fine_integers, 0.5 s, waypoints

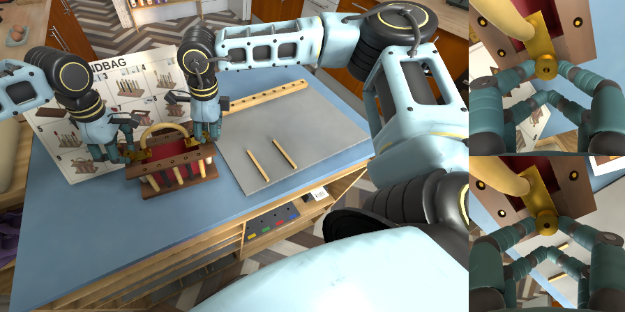R 468 -173 146, 0 -1 -100, 80 -60 0, 18, tips 18 -17 130, 19 17 131, -19 5 126, -19 -5 126. L 524 46 146, -1 0 -100, -85 53 1, 18, tips 19 16 130, 19 -18 131, -19 -5 126, -19 6 126. Base. Head -31 54. Camera 118 -38 559, 51 -30 -81, -51 -86 0
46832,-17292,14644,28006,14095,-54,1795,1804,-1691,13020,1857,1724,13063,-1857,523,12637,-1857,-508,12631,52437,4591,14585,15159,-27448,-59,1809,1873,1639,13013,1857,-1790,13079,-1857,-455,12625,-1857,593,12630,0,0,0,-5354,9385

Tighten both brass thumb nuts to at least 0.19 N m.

46190,-16510,14669,30732,6254,-93,326,1875,154,12270,1757,-1015,11716,-1857,-818,11889,-1857,885,11883,53092,3747,14617,6319,-30724,-51,335,1874,-154,12318,1857,1060,11779,-1857,823,11951,-1857,-749,11943,24,32,-13,-5357,9385
